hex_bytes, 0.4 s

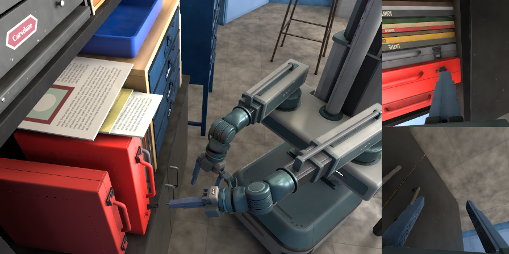R 57 888 624, -23 94 -25, 73 0 -68, 80. L -36 745 470, -93 34 13, 34 94 -5, 0. Camera 1418, 1 69 73, 100 -1 0

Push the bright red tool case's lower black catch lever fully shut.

80280A8197FF7F880000080181180F80E801800FFF
